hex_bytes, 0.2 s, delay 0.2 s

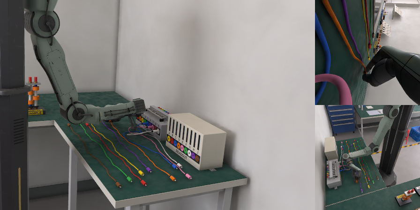R -208 635 2000, -13 53 84, -99 -4 -13, 0, tips 20 44 148, 21 70 150, 8 52 83, -13 49 74. Base. Camera 663, 2 26 97, 100 -8 0

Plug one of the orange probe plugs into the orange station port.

69F63777C901842757FFF80080080080080D8068007FF7F18008087E7800800800
